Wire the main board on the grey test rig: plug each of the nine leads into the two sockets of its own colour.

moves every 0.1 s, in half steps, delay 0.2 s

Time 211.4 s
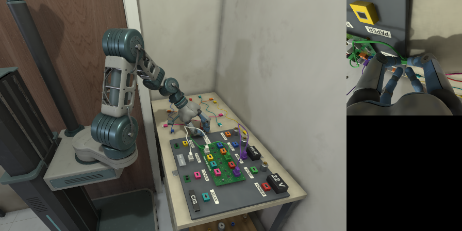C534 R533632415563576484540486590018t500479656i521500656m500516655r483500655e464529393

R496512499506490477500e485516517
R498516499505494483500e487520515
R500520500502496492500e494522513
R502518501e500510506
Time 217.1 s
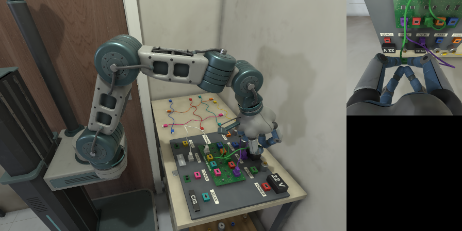C534 R569603356541591507565465568010t500480656i520500656m500510652r490500652e472529353

R496520491534572503500
R496520491534572503500
R494520490534572503500
R493522494534572503500
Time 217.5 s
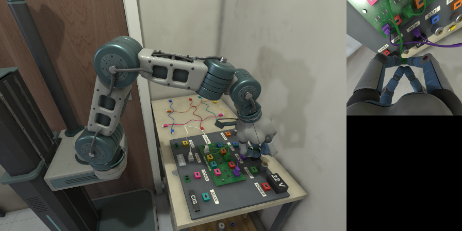C534 R569607354542590508589457516010t500480656i520500656m500510652r490500652e472529352

R493522496534572503500
R493522496536570504500
R493522494536570504500
R490522497536572504500
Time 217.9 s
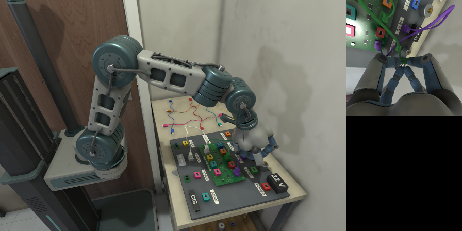C534 R568611353544589509586461466010t500480656i520500656m500510652r490500652e471528352

R489522501536572504500
R491524502536572504500
R494524500538570504500e499500496
R493522502538570504500e499500496
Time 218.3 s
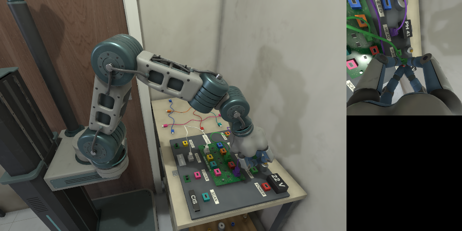C534 R566616353545589509556479420010t500480656i520500656m500510652r490500652e471528353

R491520504538570504500
R492522508538570504500
R493522509538570504500
R496520507538570504500
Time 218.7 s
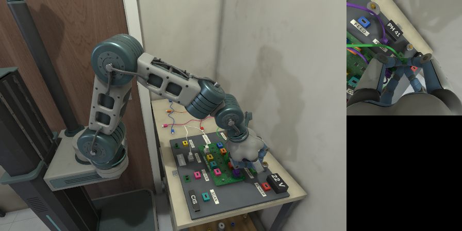C534 R564621354547588510509506401010t500480656i520500656m500510652r490500652e471528353

R495518509538570504500
R496518513536564504500
R499512512524542503500
hold
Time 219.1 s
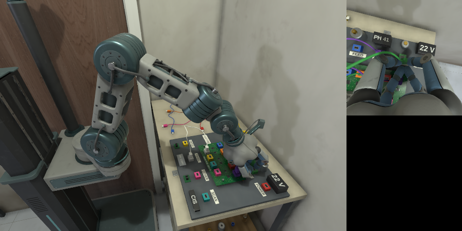C534 R563625355549587510461532414010t500480656i520500656m500510652r490500652e473527354

Rt500509496i485500492m500495497r505500497
Rt500505498i491500496m500500501r499500501
Rt500504499i493500497m500502502r497500502
R501500498m500502501r498500501
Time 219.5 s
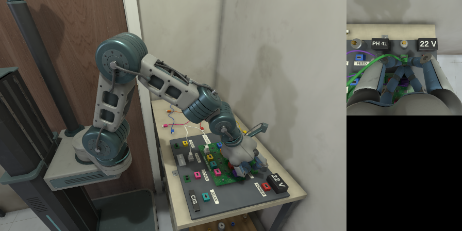C534 R563625356549587510454535418011t500480656i520500657m500510653r490500652e473527355

Ri492500497
Ri491500497m500499500r501500500
hold
R504502501
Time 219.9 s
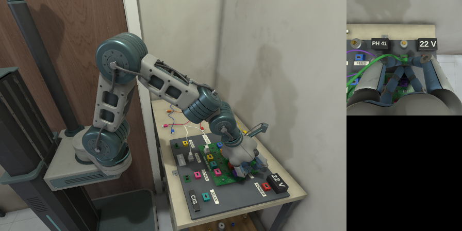C534 R563625356549587510455535418014t500480657i521500657m500512654r488500654e473527355

R513506504501502498500
R519508505
R517510505499502496500
R512510503
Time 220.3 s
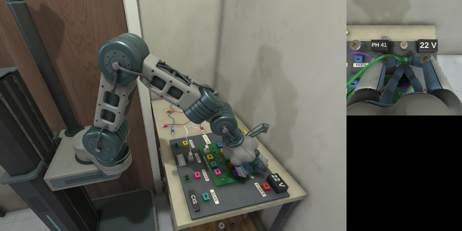C534 R566627356550586510454536419013t500480657i521500657m500512654r488500654e475528355

R508508502
R504506501
R502508501
R499508502
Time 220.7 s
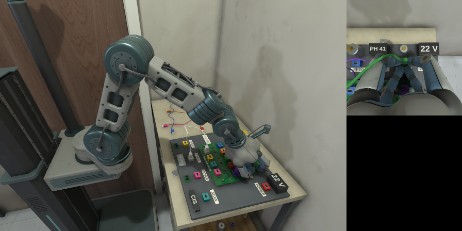C534 R568628357551586509454536419013t500480657i521500657m500512654r488500654e477529355

R499506502
R500506500
R500506500
R500506500t500507497i489500495m500498499r502500499
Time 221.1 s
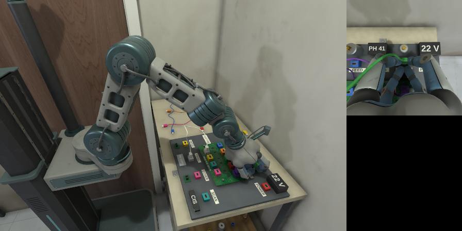C534 R567629357551586509454536419013t500480657i521500657m500512654r488500654e478529355

Rt500508497i487500494m500496498r504500498
R499506502t500509496i485500493m500494497r506500497
Rt500510495i484500492m500493496r507500496
Rt500511495i482500491m500491495r509500495
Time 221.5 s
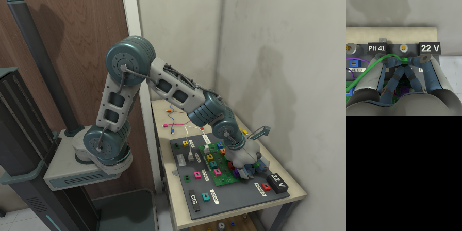C534 R567630357551585509454536419011t500480657i520500657m500511654r489500653e478529355

R500506500t500512494i480500489m500490494r510500494
Ri480500490
R500508500
Rr509500495
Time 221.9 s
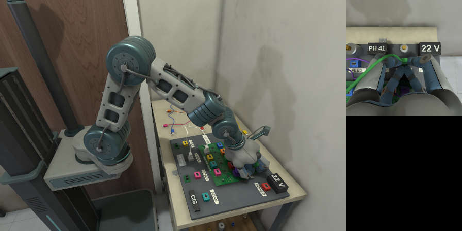C534 R568630357551585509454536419010t500481656i520500657m500510653r490500653e478529355

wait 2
R498506499t500514494i477500488m500488493r512500493
R496506499t500514493i476500487m500487492r513500492
R494506498
R492506498t500515493
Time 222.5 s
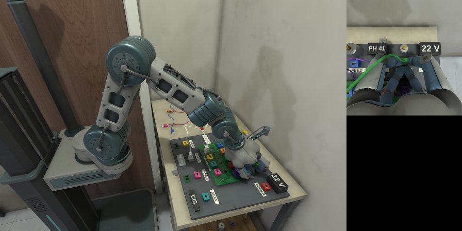C534 R567630357551585509454536419009t500481656i520500657m500509653r490500653e478529355

R492506498
R492506498
R492508498
hold
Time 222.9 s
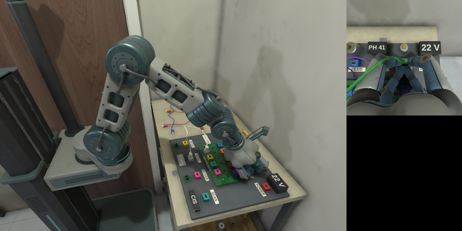C534 R567630357552585509455537419009t500481656i520500657m500509653r490500653e477529355

hold
hold
R493508496
hold
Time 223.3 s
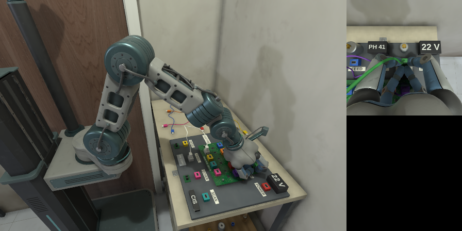C534 R567630357552585510455537419009t500481656i520500657m500509653r490500653e477529355

R492508498501506502500
R492508500501510502500
R492508500499504504500
R494508500499494504500
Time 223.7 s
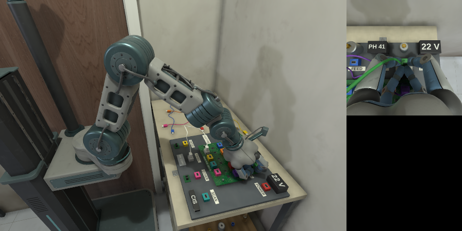C534 R566630357552585509452538420009t500481657i520500657m500509653r491500653e477529356

R495510496499488504500
R495510495499490502500
R495510496501498502500
R494508500501506504500
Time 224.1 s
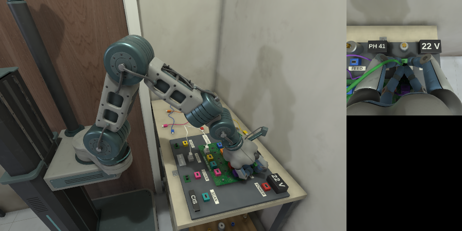C534 R566630357552585511456537418009t500481656i520500657m500509653r490500653e477529354

R494508500
hold
hold
R496510499t500519490i470500482m500481488r518500488
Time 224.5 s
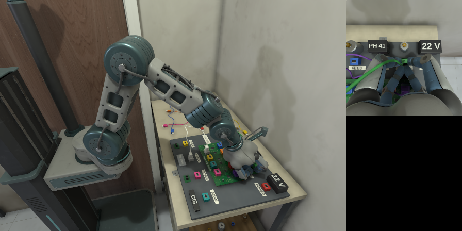C534 R566630357552585510455537419009t500481656i520500657m500509653r491500653e477529355

R496512499t500520489i469500480m500480486r520500486
R495514496i468500480
R495516496m500480486
R495518496499502504500
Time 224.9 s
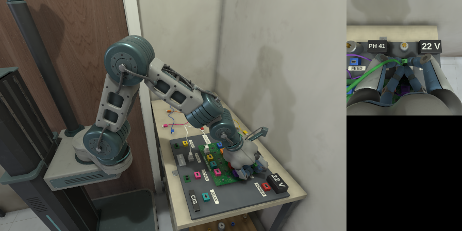C534 R566630357552585510455537419008t500481656i520500657m500509653r491500652e477529355

R495518496
R495518496
hold
hold
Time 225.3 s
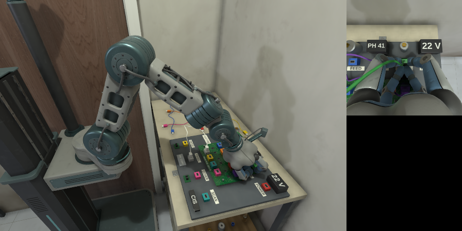C534 R566631357552585510455537419008t500481656i520500657m500509653r491500652e478529355

hold
R495514496
R493518496
R493520496
R493522496
hold
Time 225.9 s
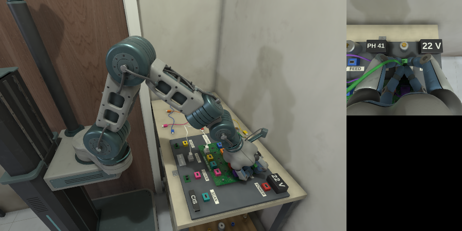C534 R566631357552585510455537419008t500481656i520500657m500509653r491500652e478530355

hold
R493522496499508502500t500526484i460500471m500472478r528500478
R493522496499514502500t500527482i458500468m500470475r530500476
R493522496499514502500r530500475
R493522496497512503500t500527483e503504503
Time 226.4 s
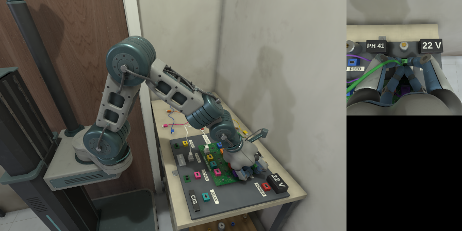C534 R566632357552585509452538421008t500482656i520500657m500509653r492500652e478529356

R493522494499504504500e505506497
R493522494499494504500e507508491
R491522493499486504500
R491522493499482504500
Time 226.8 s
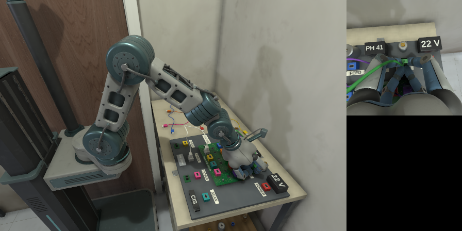C534 R566632357553585507449538422007t500483655i520500657m500508652r492500652e478530356

R490524491499482504500
R489524493499482504500
R489524493498492501500
R491524495498502501500
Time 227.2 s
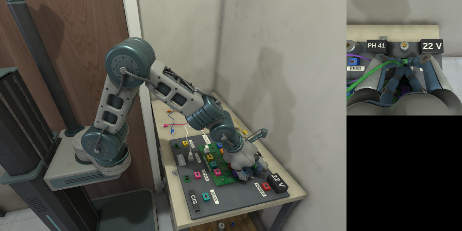C534 R566632357551585513458537417007t500482656i519500657m500509652r492500652e478531353

R491524495498508501500
R491524495498510501500
R491524495498508501500
hold
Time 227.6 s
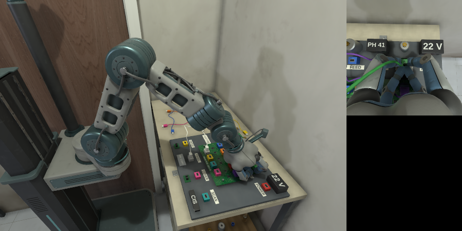C534 R566632357551585510455537419008t500482656i519500657m500509652r492500652e478530354

R491522495499502502500
hold
hold
R493516494498496501500t500524485i462500473m500473479r525500480
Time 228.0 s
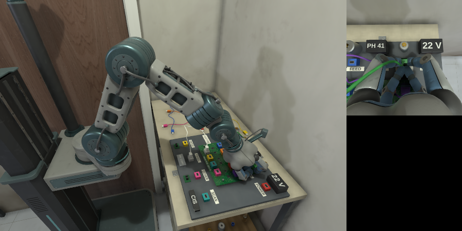C534 R566632357552585510454537419007t500482656i519500657m500509652r492500652e478530354

R493510494498490501500t500522488i465500477m500476483r522500484
R496504493499490502500t500520489i467500479m500479485r520500486
R497502495499494502500t500519490i469500481m500480486r518500487
R497498497498508499500t500518490i470500482m500481487r518500488
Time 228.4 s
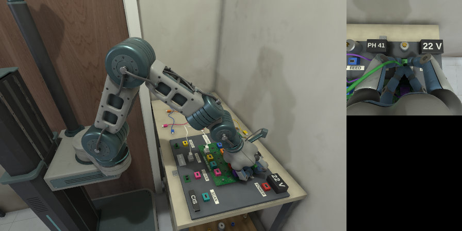C534 R566631357551585512457537417008t500482656i519500657m500509653r492500652e478530353

R498496501498520499500i471500483m500482488r517500488
R498496501500520500500t500517491i472500483m500483489r516500489
R498496499500512500500i472500483
R499498496500500500500m500484489
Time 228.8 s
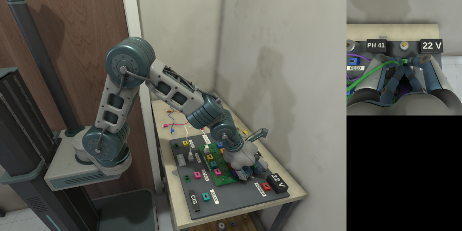C534 R566631357551586508451536420008t500482656i520500657m500509653r491500653e477529356

R499498496500490500500
hold
Ri473500484r515500490
hold
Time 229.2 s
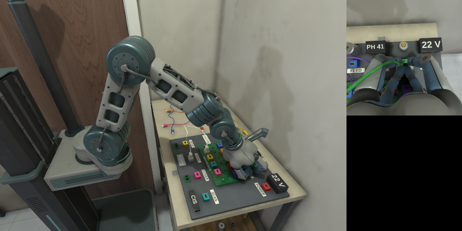C534 R566631357551586509453536420009t500482656i520500657m500509653r491500653e477530355

hold
R501502498t500523487i464500476m500475482r524500482
R502508499499500502500t500524485i462500473m500473479r526500480
R501506498498500508500t500522487i464500476m500476482r524500482
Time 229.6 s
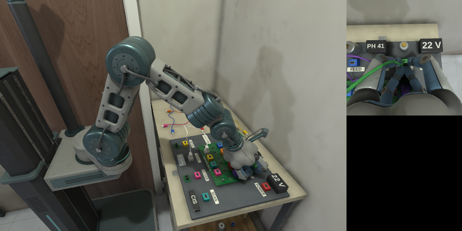C534 R566631357551586509453537420008t500482656i520500657m500509653r491500653e478530355

R501504498497500518500t500523486i463500474m500475480r525500481
R502504499496500522500t500524485i461500472m500473479r526500479
R501504498496500522500t500524486i462500473m500474480r526500480
R501504498498500516500t500517490i471500481m500482487r517500487
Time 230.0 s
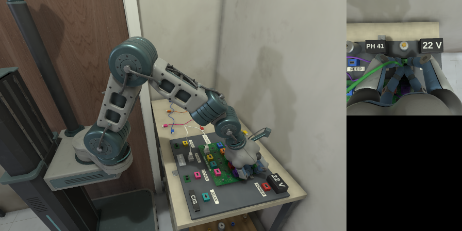C534 R566631357542591507450530419007t500482656i519500657m500509653r492500652e480530356

Rt500504498i489500494m500501499r499500499
Rt500494501i504500500m500515504r485500504
Rt500493502i506500501m500516505r484500505
Rt500494502m500513504
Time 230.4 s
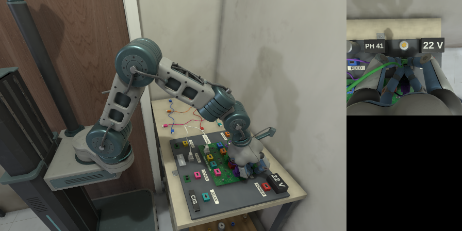C534 R566631357537592507448527419013t500480656i521500657m500512653r488500653e482531357

Rt500496501i504500501
R500492500i501500500m500506502r494500502
R502482501500498500500t500506500i495500500m500500502r500500502
R506472502500496500500t500506500
